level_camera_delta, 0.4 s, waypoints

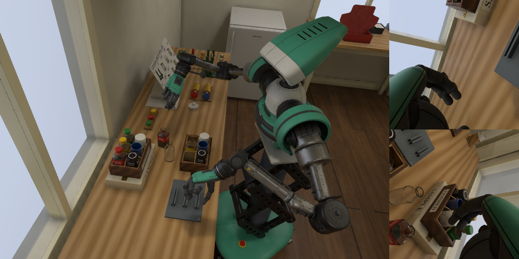R -79 811 1119, -45 89 1, -4 -1 -100, 54, tips 15 12 124, 24 81 126, 6 82 125, -10 40 66, -22 39 60. L 55 868 620, -19 88 -43, 92 0 -40, 38, tips 15 -20 124, 23 -73 125, 6 -73 125, -10 -40 66, -22 -39 59. Base. Camera 1061, 3 66 75, 100 -5 0

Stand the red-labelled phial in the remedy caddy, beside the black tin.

R478613471503500498501t500500500i500500500m499500500r500500501l500500500 L500500500500500500499t500500500m500501500r500500499l500500499 B500500500
